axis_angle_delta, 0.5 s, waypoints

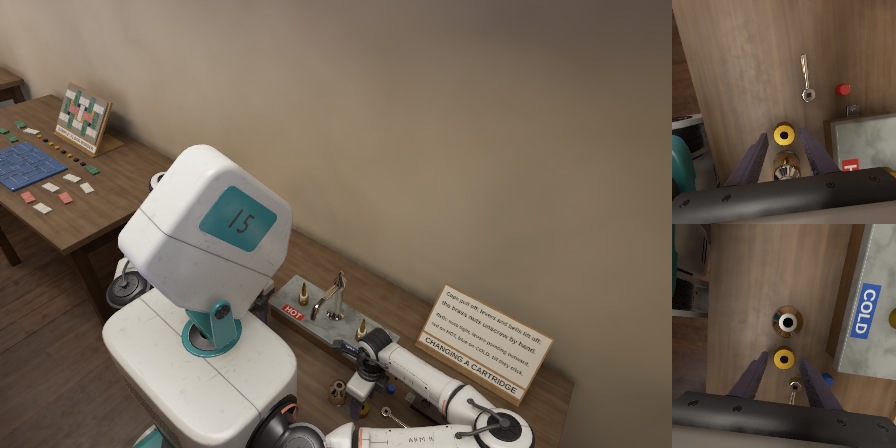R 317 -202 879, 0 0 -100, 100 7 0, 58. L 292 165 878, 0 0 -100, 100 7 0, 58. Base. Camera -149 -398 1886, 62 44 -65, 63 -77 7

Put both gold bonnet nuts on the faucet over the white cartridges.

right position: 0.0 0.0 -1.8
left position: 0.0 0.0 -1.7
